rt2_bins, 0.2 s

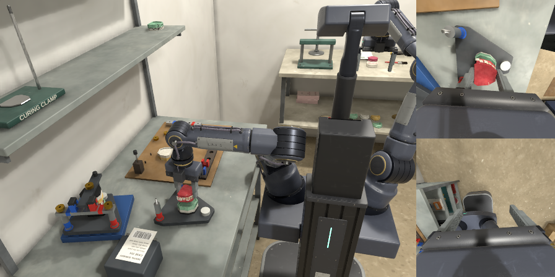R 417 -153 311, 0 0 -100, 0 -100 0, 110. L -207 457 93, 0 0 -100, -12 -99 0, 49. Base. Camera -953 124 799, 81 26 -53, 27 -96 -7

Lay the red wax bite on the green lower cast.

0 128 128 128 128 128 128 0 128 128 124 128 128 128 151 128 128 128
